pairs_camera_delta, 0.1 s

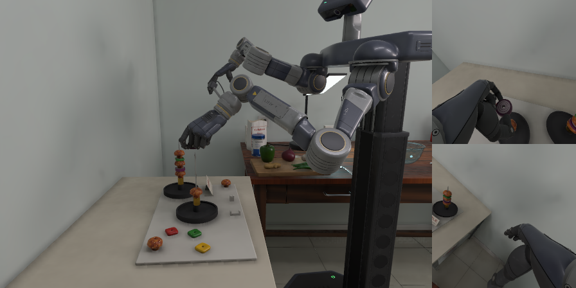R 33 -255 1406, 2 98 22, -99 4 -10, 96, tips 15 -12 123, 21 106 124, 4 106 125, -13 107 122, -28 104 102. L -69 15 902, -26 82 51, 75 -15 64, 20, tips 18 -23 106, 17 -70 108, 6 -45 63, -10 -43 56, -22 -42 51. Base. Camera 441, -2 -98 -22

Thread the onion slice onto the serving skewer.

R: position x=-1 y=+0 z=+0 thumb thumb_x=+0 thumb_y=+0 thumb_z=+0 | L: position x=+0 y=+4 z=+1 rotation rx=+0.5 ry=+0.3 rz=-0.4 grip=-2 thumb thumb_x=-1 thumb_y=-1 thumb_z=-1 index index_x=+0 index_y=+2 index_z=-1 middle middle_x=+0 middle_y=+0 middle_z=+2 ring ring_x=+0 ring_y=+1 ring_z=+2 little little_x=+1 little_y=+1 little_z=+2 | base forward=+0 left=+0 turn_left=+0.0
